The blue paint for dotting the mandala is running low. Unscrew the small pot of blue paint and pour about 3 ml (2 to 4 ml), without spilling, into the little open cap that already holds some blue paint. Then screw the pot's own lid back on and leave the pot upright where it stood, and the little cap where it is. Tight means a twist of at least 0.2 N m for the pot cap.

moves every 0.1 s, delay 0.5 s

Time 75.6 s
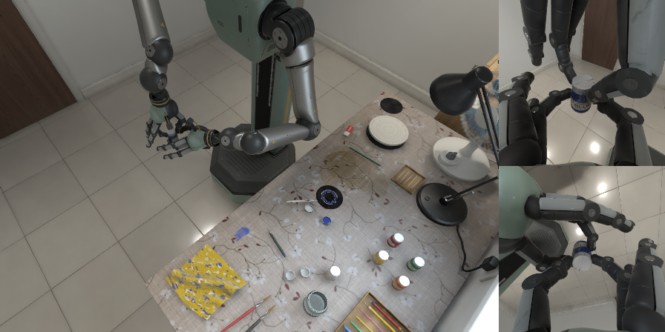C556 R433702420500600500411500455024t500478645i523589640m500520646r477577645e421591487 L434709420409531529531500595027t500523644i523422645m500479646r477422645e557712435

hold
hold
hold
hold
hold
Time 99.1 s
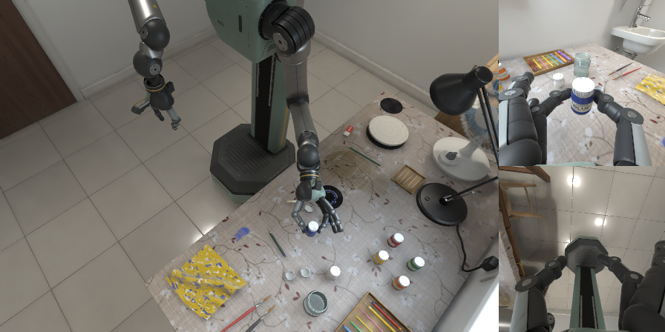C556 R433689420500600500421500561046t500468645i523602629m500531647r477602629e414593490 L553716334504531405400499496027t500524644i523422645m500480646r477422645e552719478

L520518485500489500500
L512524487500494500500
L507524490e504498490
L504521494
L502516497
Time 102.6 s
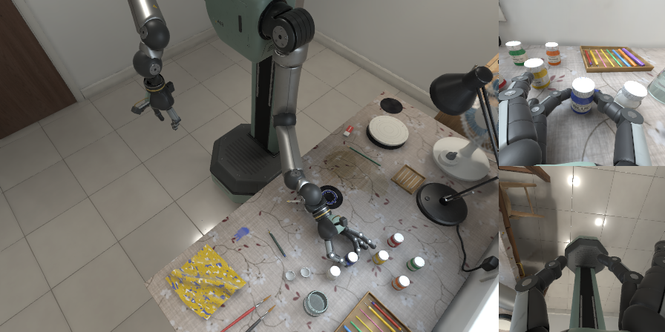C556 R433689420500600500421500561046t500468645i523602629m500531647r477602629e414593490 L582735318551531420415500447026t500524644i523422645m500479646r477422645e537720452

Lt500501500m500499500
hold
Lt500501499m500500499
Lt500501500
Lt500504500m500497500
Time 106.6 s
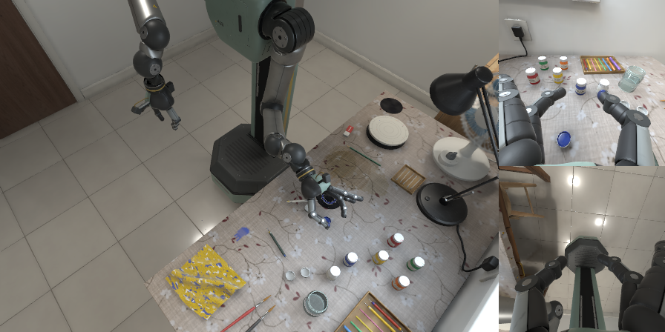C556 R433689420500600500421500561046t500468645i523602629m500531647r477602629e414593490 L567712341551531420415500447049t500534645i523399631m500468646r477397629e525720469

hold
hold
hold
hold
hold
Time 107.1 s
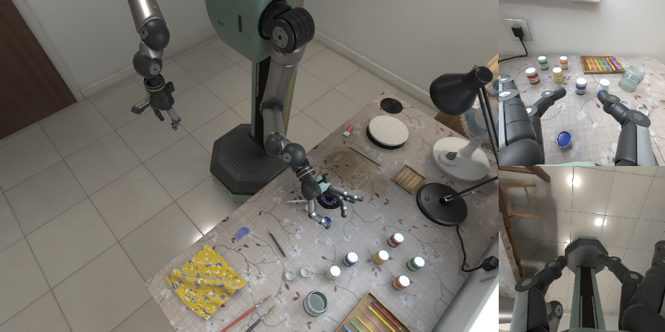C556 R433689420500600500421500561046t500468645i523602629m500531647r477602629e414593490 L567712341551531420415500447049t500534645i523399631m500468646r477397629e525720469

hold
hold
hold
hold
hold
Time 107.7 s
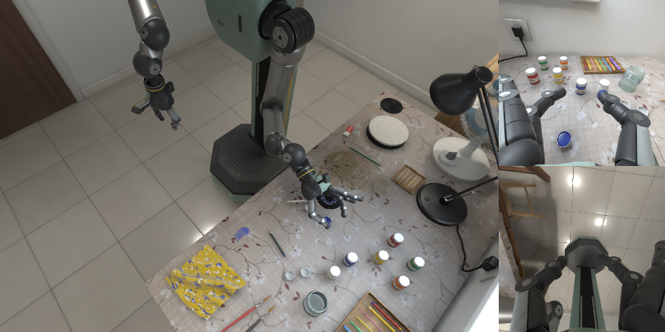C556 R433689420500600500421500561046t500468645i523602629m500531647r477602629e414593490 L567712341551531420415500447049t500534645i523399631m500468646r477397629e525720469

done
